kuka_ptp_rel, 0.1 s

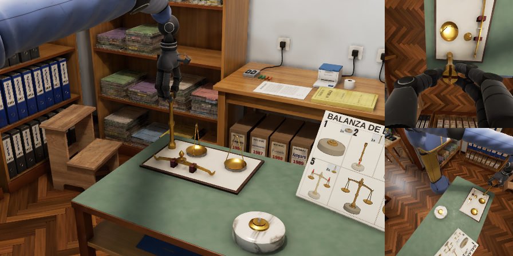R joints 99 1 -120 47 -73 26 -53, 1014 -7 1088, 1 0 -100, -98 -17 -1, 21, tips 0 -23 177, 15 23 179, -15 20 178. Torso joints 857. Base. Camera -166 -1076 1670, 71 57 -41, 63 -78 0

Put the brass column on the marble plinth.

GRIP(19.6)
SET_middle({middle_x 0.0, middle_y -1.5, middle_z 0.0})
